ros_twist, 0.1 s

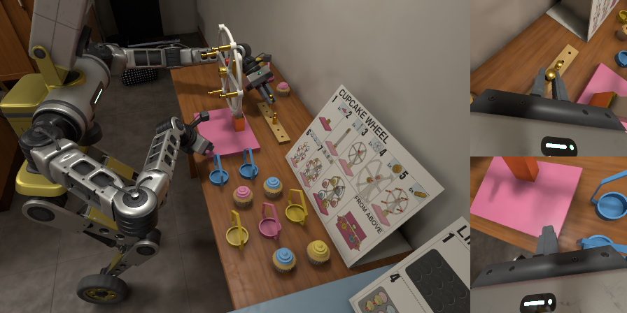R 425 -11 52, 47 46 -75, 69 -72 -1, 0. L 651 199 89, 52 -53 -67, -74 -68 -4, 14. Base. Camera 486 -797 768, 2 72 -70, 100 -3 0

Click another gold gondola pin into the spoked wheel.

right_twist: {linear: {x: 0.000, y: 0.000, z: 0.000}, angular: {x: 0.00, y: 0.00, z: 0.00}}
right_gripper: {position: 0.000}
left_twist: {linear: {x: -0.059, y: 0.123, z: 0.152}, angular: {x: 0.45, y: -0.42, z: -0.24}}
left_gripper: {position: 0.000}
cmd_vel: {linear: {x: 0.000, y: 0.000}, angular: {z: 0.00}}
